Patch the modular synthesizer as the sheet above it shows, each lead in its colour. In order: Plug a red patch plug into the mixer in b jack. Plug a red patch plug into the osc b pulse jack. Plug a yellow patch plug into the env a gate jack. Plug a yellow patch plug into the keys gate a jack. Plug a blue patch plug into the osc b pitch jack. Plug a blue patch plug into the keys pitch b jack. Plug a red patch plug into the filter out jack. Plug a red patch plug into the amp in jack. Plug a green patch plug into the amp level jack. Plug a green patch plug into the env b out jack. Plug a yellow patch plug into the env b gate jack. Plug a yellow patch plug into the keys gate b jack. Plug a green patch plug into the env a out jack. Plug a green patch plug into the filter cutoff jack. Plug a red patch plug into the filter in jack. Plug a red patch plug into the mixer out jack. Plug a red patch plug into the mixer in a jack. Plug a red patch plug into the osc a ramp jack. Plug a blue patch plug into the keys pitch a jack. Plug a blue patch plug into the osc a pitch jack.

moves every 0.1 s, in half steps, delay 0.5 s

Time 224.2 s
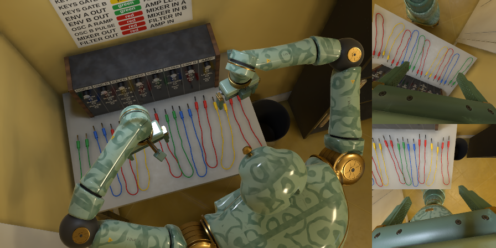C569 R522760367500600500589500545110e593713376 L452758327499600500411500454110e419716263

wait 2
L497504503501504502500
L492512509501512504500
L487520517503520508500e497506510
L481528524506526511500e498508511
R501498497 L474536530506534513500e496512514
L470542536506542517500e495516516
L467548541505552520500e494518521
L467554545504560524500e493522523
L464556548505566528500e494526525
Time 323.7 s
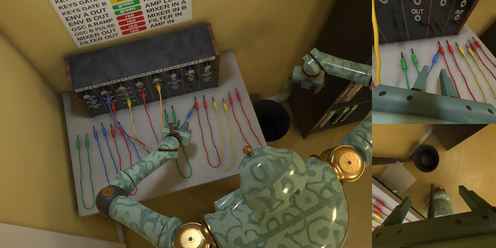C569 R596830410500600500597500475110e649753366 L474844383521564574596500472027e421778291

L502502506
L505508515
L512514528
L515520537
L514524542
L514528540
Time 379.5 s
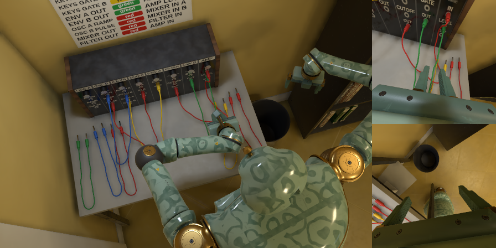C569 R596830410500600500597500475110e649753366 L511827379481564574597500525023e454775322

hold
hold
L504500505500500500477
L506502511
L510504522
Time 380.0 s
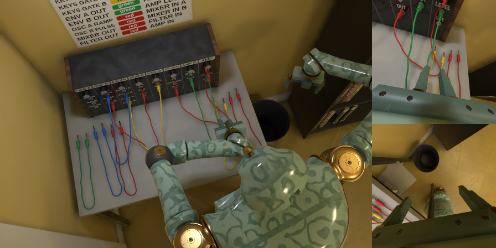C569 R596830410500600500597500475110e649753366 L515833379480564574597500526023e457778323

L511510532
L509516545
L506524555
L499530559
L492536558e526502508
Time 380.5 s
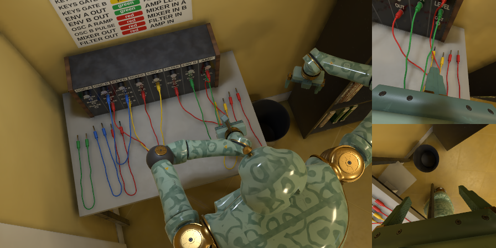C569 R596830410500600500597500475110e649753366 L516834382480564574597500526000e459778323

L485538554
L484538552
L484538546
L483536537
L480528528
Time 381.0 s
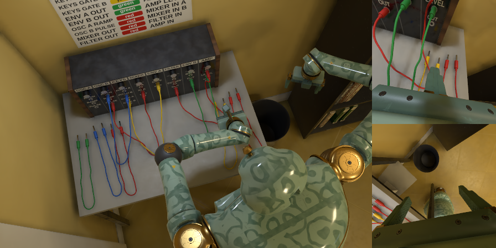C569 R596830410500600500597500475110e649753366 L517840396480564574596500526000e466779326

L476522517
L475514507
L477506500
L484502497
L489500498500500500523
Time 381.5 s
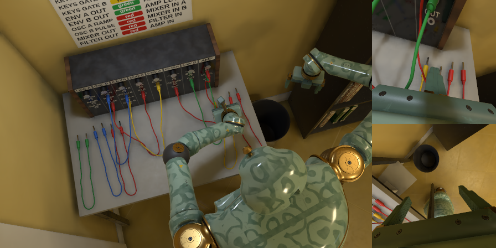C569 R596830410500600500597500475110e649753365 L512849407480564574597500526000e472782326

hold
L497498499
hold
hold
hold
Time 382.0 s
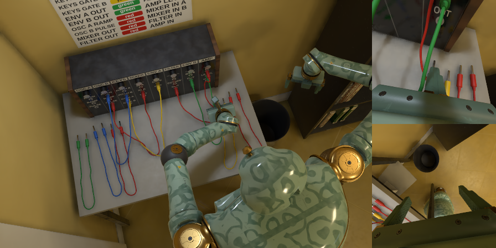C569 R596830410500600500597500475110e649753365 L507852408480564574597500526000e469783325

L503502490500504500500
L507504483500508500500
L506512485500508500500
L504518492500506500500
L500520500500504500500
L499516504
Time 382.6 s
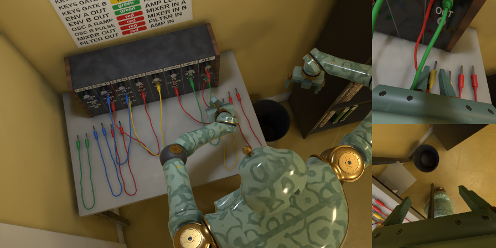C569 R596830410500600500597500475110e649753366 L507852408481564574597500525023e468783325

hold
hold
hold
L500502500500500500477
hold
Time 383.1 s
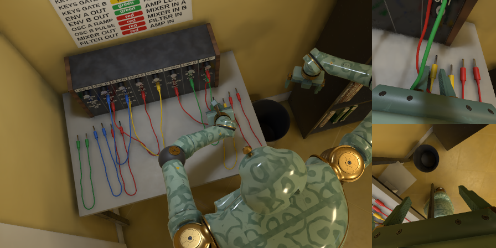C569 R596830410500600500597500475110e649753366 L508856406484564575598500520023e468785324

hold
hold
L501502497
L504498492
L505492484
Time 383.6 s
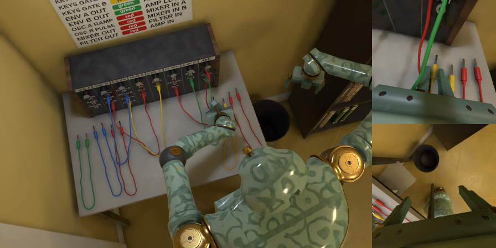C569 R596829410500600500597500475110e649753366 L508856406484564575598500520012e468785324

L507482470
L509470459e472484499
L512460449e468480498
L512448447e467478496
L509434452e467472496
L508422461e470464500
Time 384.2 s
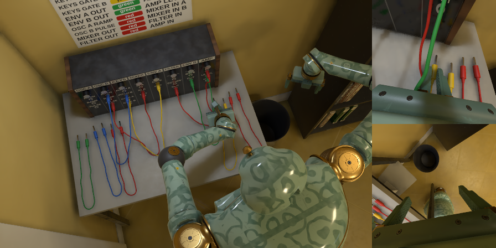C569 R596830410500600500597500475110e649753365 L509854403484564575598500520012e466784324

L505414473e475458502
L504408482e479452505
L502410487
L502420489
L502440493
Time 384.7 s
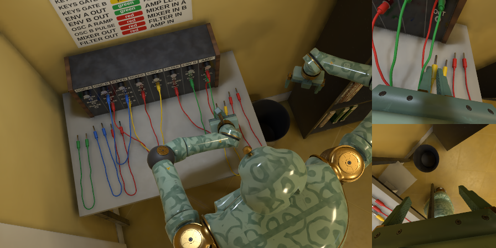C569 R596829410500600500597500475110e649753365 L511840391485564575598500520012e457778323

L501460496
L501480497
L500492500
hold
hold
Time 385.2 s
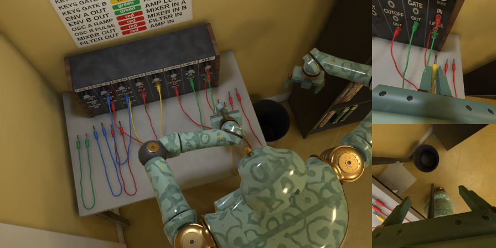C569 R596829410500600500597500475110e649753365 L512820387484564575598500520012e453767324

L489494504
L474490509
L453484518502498499500
L435484526
L423488535500498500500
L422498537
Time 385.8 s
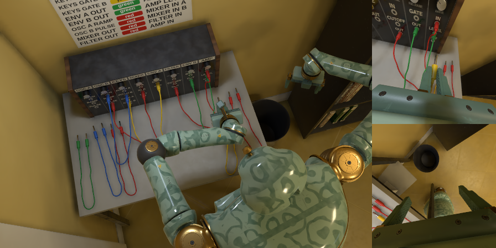C569 R596830410500600500597500475110e649753365 L512817387484564575598500520012e452765324

L432504542500498500500
L448508545
L467508545
L481504543
L490500533
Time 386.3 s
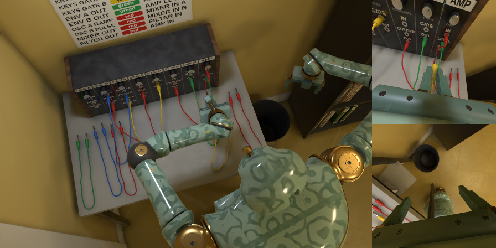C569 R596830410500600500597500475110e649753365 L497814394483564575598500522012e442762319

L496498520
L499498509
hold
hold
hold
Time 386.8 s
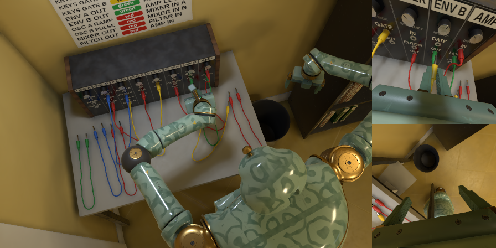C569 R596830410500600500597500475110e649753365 L487816405483564574597500523012e442762319

L499500503
L497502510
L495502516
L494500521500498500500
L493500523
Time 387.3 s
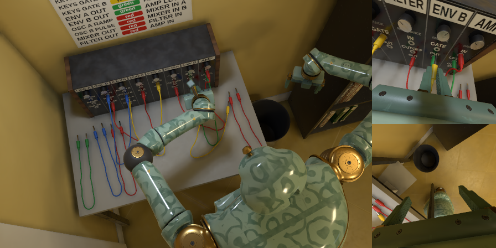C569 R596830410500600500597500475110e649753365 L486816407483564575597500523012e443762319

L494500525
L491500530
L493498534
L486500534
L502500499
